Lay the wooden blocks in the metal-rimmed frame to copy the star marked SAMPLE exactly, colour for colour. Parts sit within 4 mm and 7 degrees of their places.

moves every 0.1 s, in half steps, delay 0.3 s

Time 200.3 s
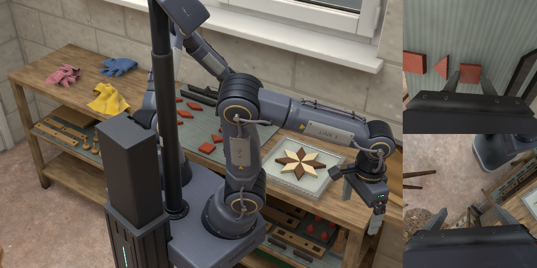C536 R590717458499600500472500596110e515637469 L518781643500600500550500587048e473663622

L615482431500504500500
L625494423500504500500
L623498423500504500500
L626498419500504500500
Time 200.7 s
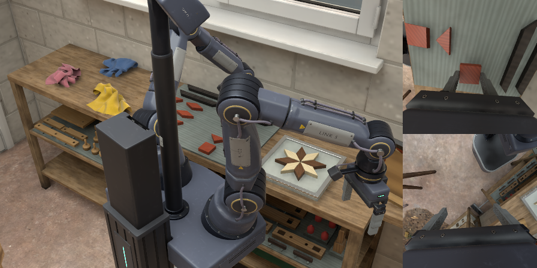C536 R590717458500600500472500596110e515637469 L535774633500600500552500586048e479660617

L626498421500504498500
L623498423500504498500
L627498423500506498500
L625500423
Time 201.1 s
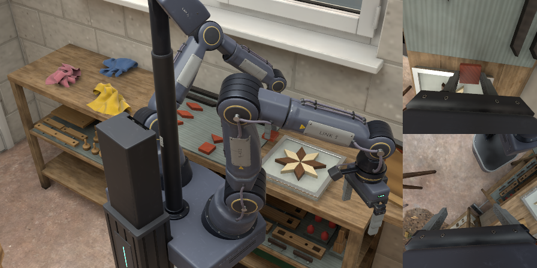C536 R590718458500600500472500596110e515637469 L561774617499600500554501584048e498666611

L619502427500504498500
L605506435500504498500
L586510448
L553510468500502498500
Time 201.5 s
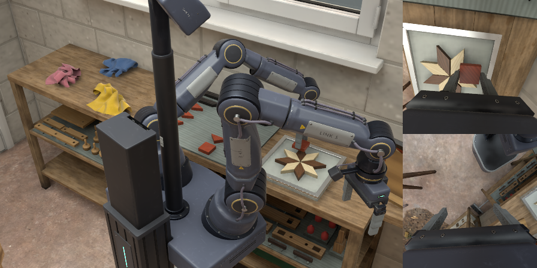C536 R590718458499600500472500596110e515637469 L588774601499600500556500583048e516677601

L525510485
L508506494
L502504498
hold
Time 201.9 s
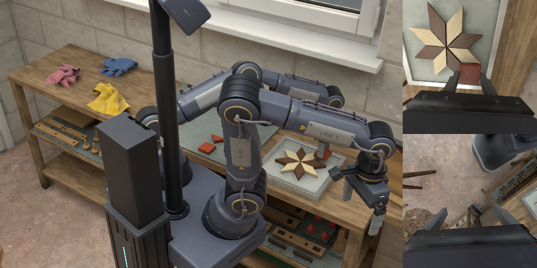C536 R590718458499600500472500596110e515637469 L604776591500600500558500581048e529692590

hold
hold
L498502502
L498508502
L498514502
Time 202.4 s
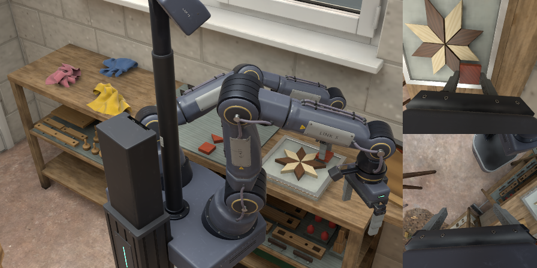C536 R590718458499600500472500596110e515637469 L605777591500600500558500581048e530694589

L498516500
L496512500
L492508500
L492504500
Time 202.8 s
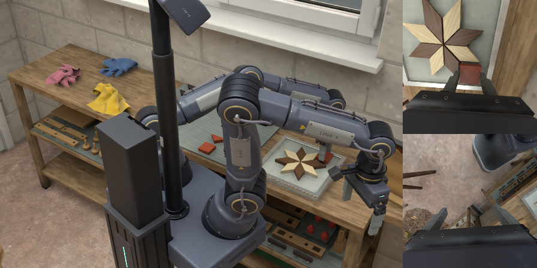C536 R590718458499600500472500596110e515637469 L605779591500600500558500581048e530695589

L492502498
L494500498
L496500500500500500510
L496500500500500500504
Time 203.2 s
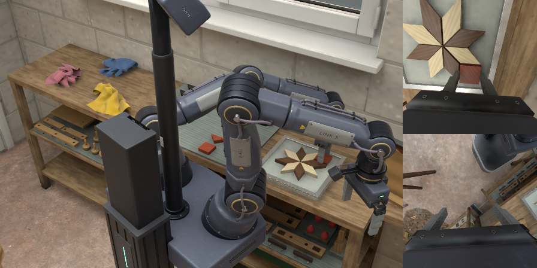C536 R590718458499600500472500596110e515637469 L604781591500600500558500581048e530695589

hold
L498498500
hold
hold
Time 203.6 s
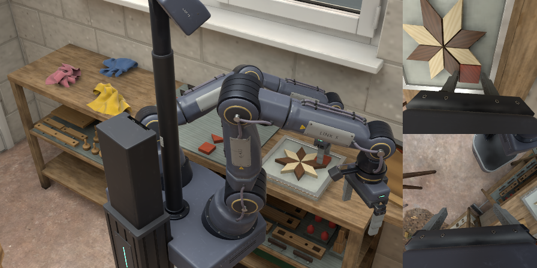C536 R590718458499600500472500596110e515637469 L603782591500600500558500581058e530695589

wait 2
L498496500
L496490500
L490480502
L480472505500500500508
L453468512
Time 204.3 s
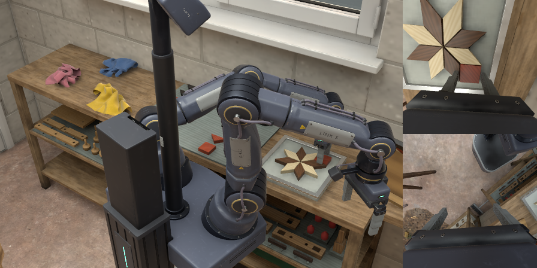C536 R590718458499600500472500596110e515637469 L603782591500600500558500581052e530695589

L423468517
L393474523
L375486529
L362494532500502500500
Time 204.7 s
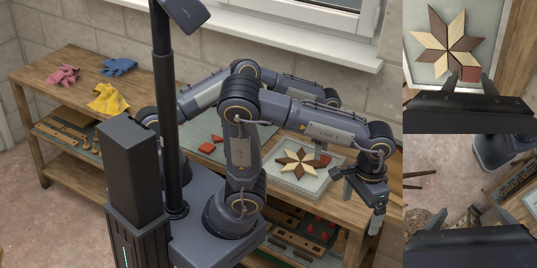C536 R590718458499600500472500596110e515637469 L599777592500600500558500581060e527688592

L358498532
L361498530
L361498530e413452532
L359500530e411456528
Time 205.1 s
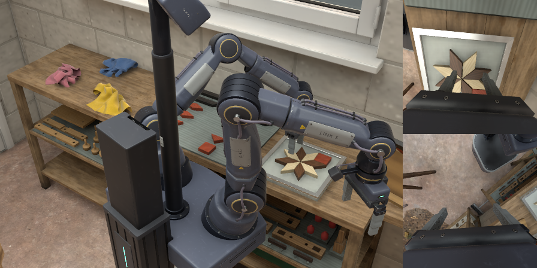C536 R590718458499600500472500596110e515637469 L575774597501600500559499581060e510669600

L361500530
L361500530
L363498530500502502500
L365500530
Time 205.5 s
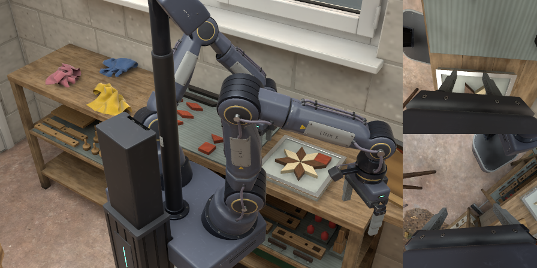C536 R590718458499600500472500596110e516637469 L547773604501600500559499581060e492658606

L367502530
L383508525
L407512520
L439514511
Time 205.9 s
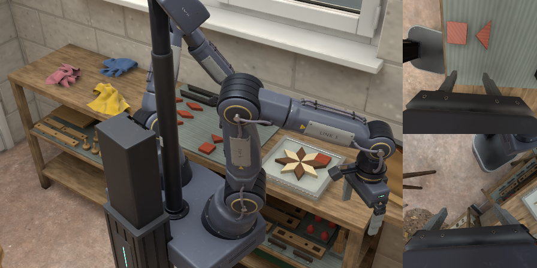C536 R590718458499600500472500596110e516637469 L518774610500600500560500580060e473651608

L468512507
L486508501
L496504500
hold
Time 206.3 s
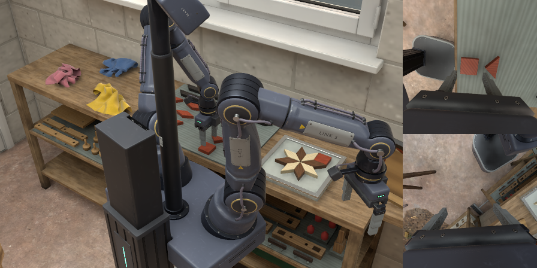C536 R590717458499600500472500596110e516637469 L498776614500600500560500580060e461649607

hold
hold
L500510500
L502522500500502500500
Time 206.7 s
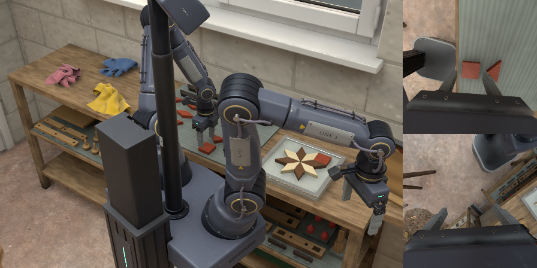C536 R590718458499600500472500596110e516637469 L497777615500600500560500580060e462649608

L502530500
L502530500
L500522500
L500512498
L498506498
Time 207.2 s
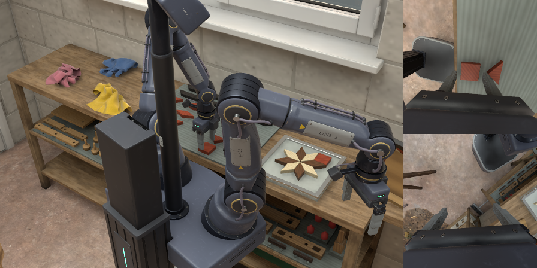C536 R590718458499600500472500596110e516637469 L497781615500600500561500580060e466651610

hold
hold
L500498500500500500484
hold
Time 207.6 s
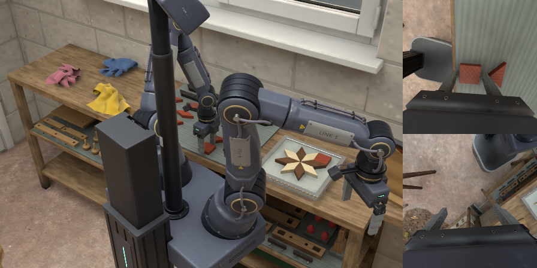C536 R590718458499600500472500596110e516637469 L498785615500600500560500580060e469653612

hold
hold
hold
L498498500500500500493
